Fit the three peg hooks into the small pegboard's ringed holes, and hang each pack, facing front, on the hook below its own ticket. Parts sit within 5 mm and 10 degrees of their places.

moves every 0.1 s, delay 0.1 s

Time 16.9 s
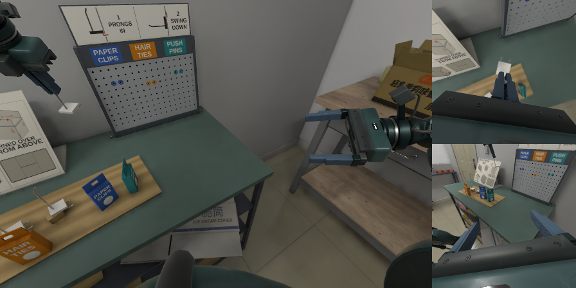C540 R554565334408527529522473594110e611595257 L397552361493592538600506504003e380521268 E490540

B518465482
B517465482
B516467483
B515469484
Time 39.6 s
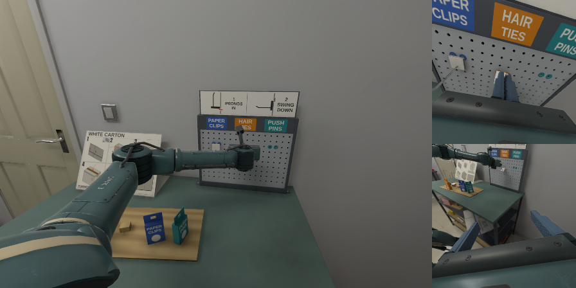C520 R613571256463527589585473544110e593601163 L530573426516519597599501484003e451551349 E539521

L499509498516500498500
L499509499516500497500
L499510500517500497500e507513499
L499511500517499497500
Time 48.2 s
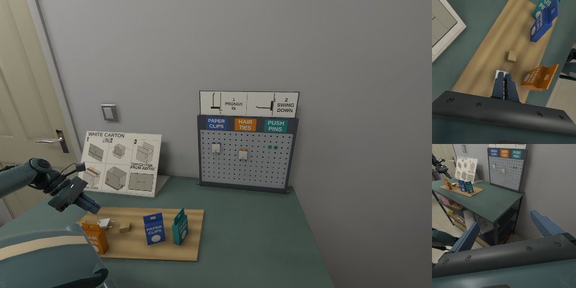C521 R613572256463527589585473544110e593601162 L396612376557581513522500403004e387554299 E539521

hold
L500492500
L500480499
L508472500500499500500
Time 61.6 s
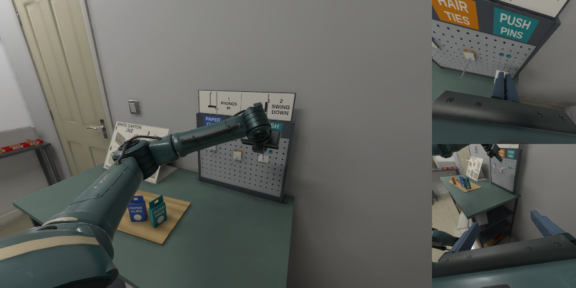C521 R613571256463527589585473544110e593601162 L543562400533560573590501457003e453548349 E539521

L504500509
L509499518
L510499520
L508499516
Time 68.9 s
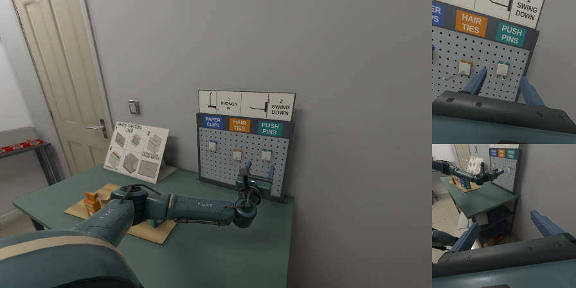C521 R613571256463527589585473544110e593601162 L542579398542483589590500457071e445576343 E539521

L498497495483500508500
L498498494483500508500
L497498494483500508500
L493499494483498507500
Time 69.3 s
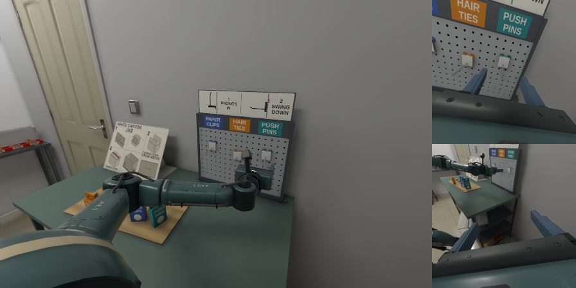C521 R613571256463527589585473544110e593601162 L541577396542510590590501457071e443569345 E539521

L488500494483496506500
L478504494485492503500
L469508495488487500500
L464511496490484499500
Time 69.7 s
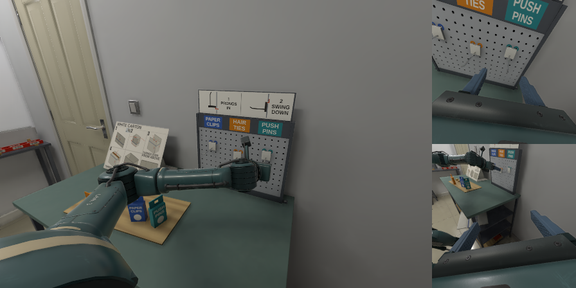C521 R613571256463527589585473544110e593601162 L535577394535535587593498464071e441564346 E539521

L463511496491484498500e488497497
L463511495491484498500e488496497
L462511495491483498500e488497497
L462511495492483498500
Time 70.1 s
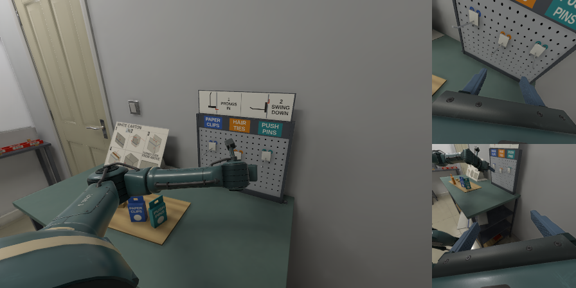C521 R613571256463527589585473544110e593601162 L519582391515547587599492487071e436563345 E539521

L462510495492483498500
L462511495491483498500
L462511494491483498500
L463510494491484498500
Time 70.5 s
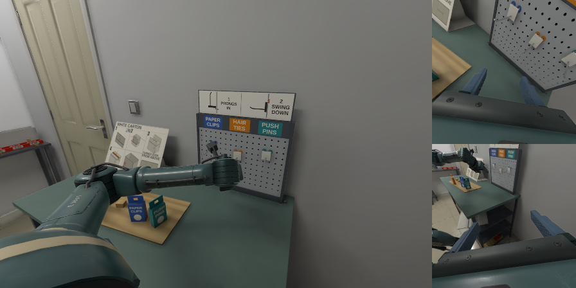C521 R613571256463527589585473544110e593601162 L502586389495558582598489514071e431563343 E539521

L464511494492484498500
L463511493492483498500
L463510493491484498500
L463510493491484498500
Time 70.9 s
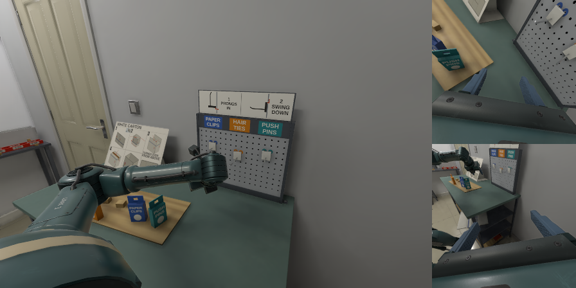C521 R613571256463527589585473544110e593601162 L486591386478568570591489539071e424562340 E539521

L464510493492484498500
L464511493492483498500
L464510493491483497500
L465510492491484498500
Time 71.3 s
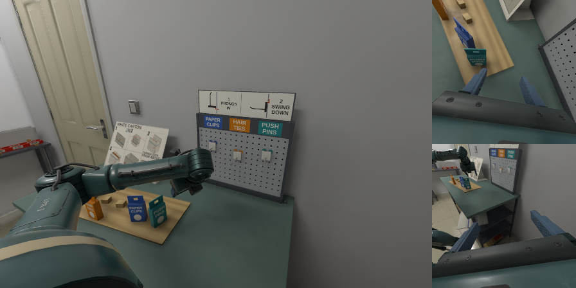C521 R613571256463527589585473544110e593601162 L470595383465576554579493561071e417559336 E539521

L468509493492485498500
L475507494494488498500
L482505496496492499500
L489503498498496500500
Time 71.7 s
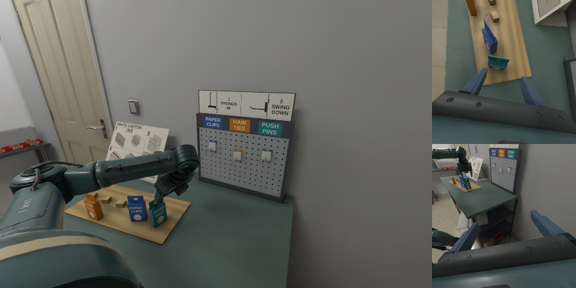C521 R613571256463527589585473544110e593601162 L456599380458583536563498578071e410556332 E539521

L495501499499499500500
hold
L500500500
hold
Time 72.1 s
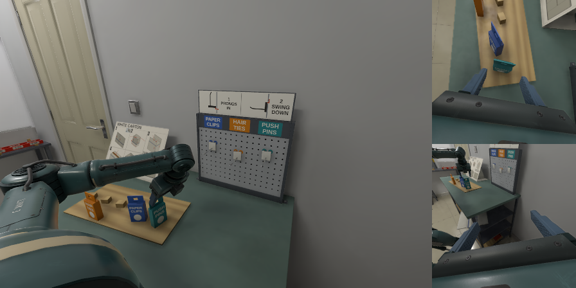C521 R613571256463527589585473544110e593601162 L453600379456584533560500580071e409555330 E539521

hold
L493511504
L487523507
L484530509
L484531511
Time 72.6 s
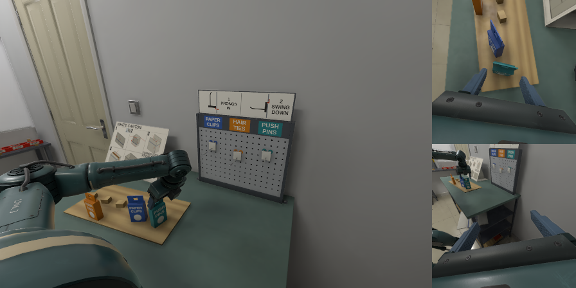C521 R613571256463527589585473544110e593601162 L449606381456584533560500580071e407555329 E539521

L487527509
L490521507
L495512504
L498505502
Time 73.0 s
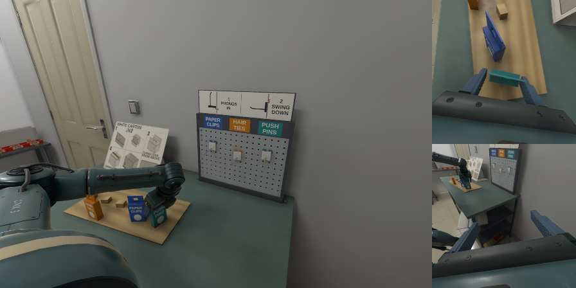C521 R613571256463527589585473544110e593601162 L444617385456584533560500580071e406555328 E539521

hold
L500501500
hold
L500500500
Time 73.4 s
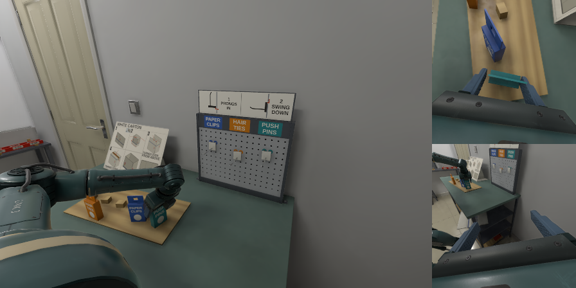C521 R613571256463527589585473544110e593601162 L444618385456584533560500580071e406555328 E539521

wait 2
L500500500500500500497
L500500500500500500496
hold
L500500500500500500497
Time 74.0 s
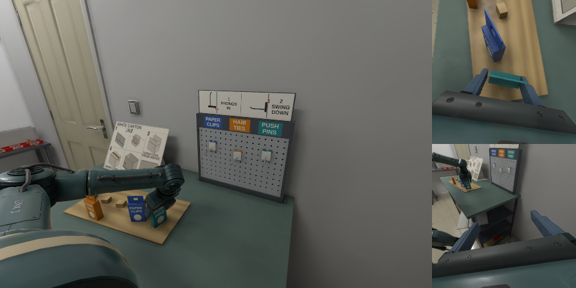C521 R613571256463527589585473544110e593601162 L444618385456584533560500580067e406555328 E539521

hold
L500500500500500500497
hold
L500500500500500500497
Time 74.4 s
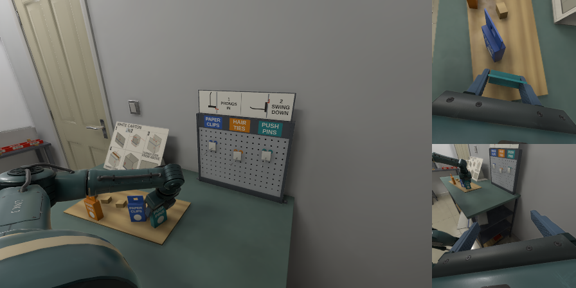C521 R613571256463527589585473544110e593601162 L444618385456584533560500580061e406555328 E539521

hold
L500500500500500500497
hold
hold
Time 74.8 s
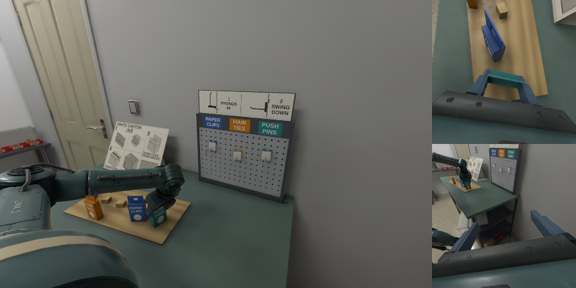C521 R613571256463527589585473544110e593601162 L444618385456584533560500580056e406555328 E539521

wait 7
L500497500
L500486500
L501475500500501500500
L508468500500504500500
L517468501500508500500
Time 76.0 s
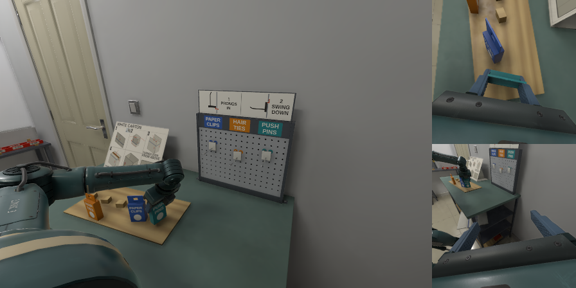C521 R613571256463527589585473544110e593601162 L444612385457584533561500580056e405554327 E539521

L529478502500512500500
L538488502500516501500
L542493503500518501500e517509514
L543493503500518500500e518506514
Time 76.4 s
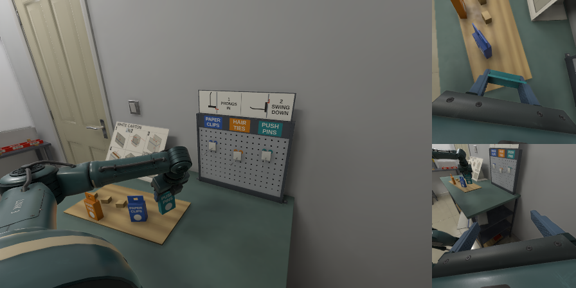C521 R613571256463527589585473544110e593601162 L456602386463584540574500568056e409556331 E539521

L543493502500518500500
L544493502500519500500
L543494502500518500500
L542494501500518500500
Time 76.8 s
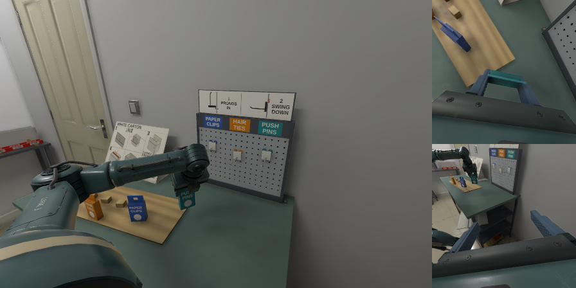C521 R613571256463527589585473544110e593601162 L475599387475584548590501545056e418559337 E539521

L543493501501519500500
L543493502501518500500
L543494501500518500500
L542494501500518500500
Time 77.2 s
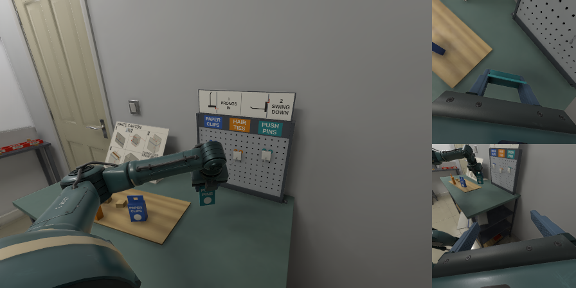C521 R613571256463527589585473544110e593601162 L494596388489584554598501518056e428562342 E539521

L542493501500518500500
L543493501500518500500
L543493500500518500500
L544493500500519500500e524498506
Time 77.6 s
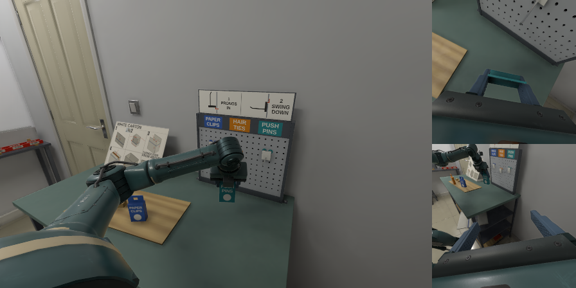C521 R613571256463527589585473544110e593601162 L513593388504584554600501491056e438563345 E539521

L544493500500519500500e525495506
L541494502500517500500e524498504
L535496509500513500500e525500503
L526499517500507499500e522499502
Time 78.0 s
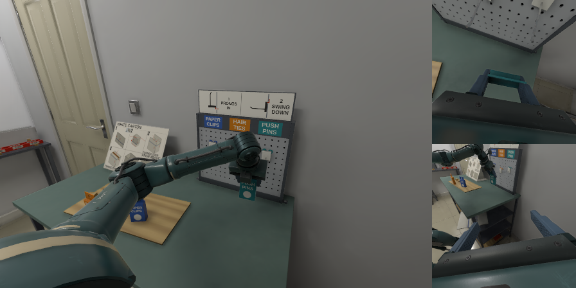C521 R613571256463527589585473544110e593601162 L532591389518584551593502464056e450563348 E539521

L518501520500503499500
L511501519501501500500
L505500512
L502500506
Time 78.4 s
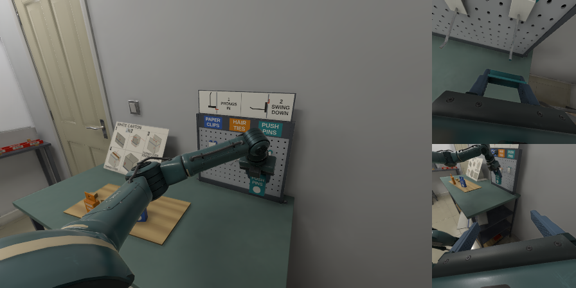C521 R613572256463527589585473544110e593601162 L540591396522584550590502457056e458563348 E539521

L500500502
hold
L500500500
hold
L500500500
hold
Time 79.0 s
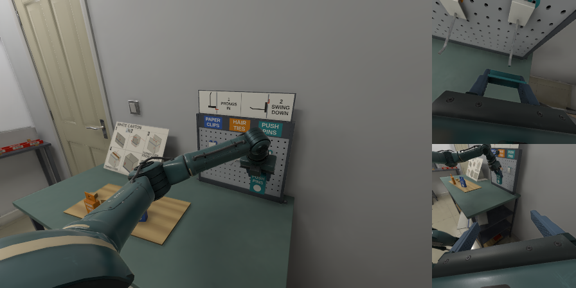C521 R613572256463527589585473544110e593601162 L541591398522584550590502457056e459562348 E539521

hold
L502500503499500499500
L505500507
L506500509
L505500509
